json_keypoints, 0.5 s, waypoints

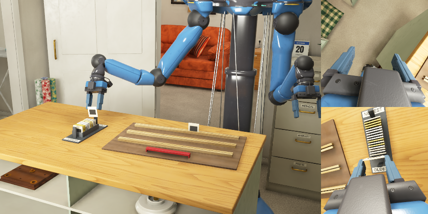R 511 -609 109, 44 7 -89, -10 -99 -13, 49. L 411 344 147, 45 17 -88, 36 -93 0, 94. Base. Camera 1998 205 629, -91 -30 -30, -31 95 1
{"right": {"points": [458.1, -617.4, 216.1, 514.8, -575.1, 113.2, 507.7, -643.3, 104.4]}, "left": {"points": [357.3, 323.4, 252.2, 431.1, 290.5, 146.8, 390.4, 397.0, 146.7]}, "base": [0.0, 0.0, 0.000]}

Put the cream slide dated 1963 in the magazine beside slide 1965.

{"right": {"points": [458.8, -621.6, 199.8, 515.3, -581.7, 96.6, 508.7, -645.1, 88.5]}, "left": {"points": [357.3, 323.2, 252.3, 431.1, 290.4, 146.8, 390.4, 396.8, 146.7]}, "base": [0.2, -0.1, 0.000]}
